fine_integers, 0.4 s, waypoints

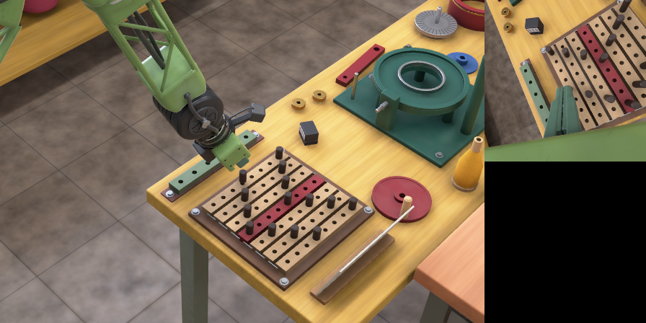R 858 -87 79, 50 -7 -86, -26 -96 -7, 0. Camera 75 -783 1134, 53 47 -71, 69 -72 4
85846,-8733,7853,-29976,4218,-8281,0

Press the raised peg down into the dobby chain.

85671,-8824,7244,-31140,4080,-562,0
